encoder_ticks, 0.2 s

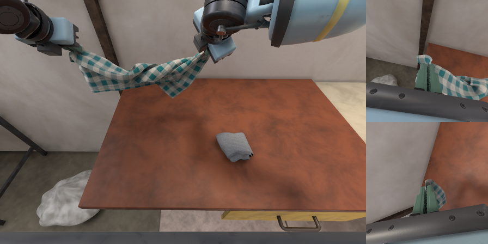R joints 141 20 -110 94 -111 67 -38, 636 -72 1118, 71 -2 -70, -62 -49 -61, 3. L joints 113 54 -73 102 60 -76 48, 636 309 1120, 71 1 -71, 1 -100 -1, 4. Torso joints 435. Base. Head 0 50. Camera 175 0 1342, 64 0 -77, 0 -100 0
3649,2275,797,3119,790,2812,1620,3,3339,2667,1215,3212,2730,1182,2591,4,435,0,0,2048,2048,2617

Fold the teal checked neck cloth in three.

3650,2277,796,3121,784,2810,1620,6,3338,2669,1217,3210,2730,1186,2587,2,435,0,0,2048,2048,2617
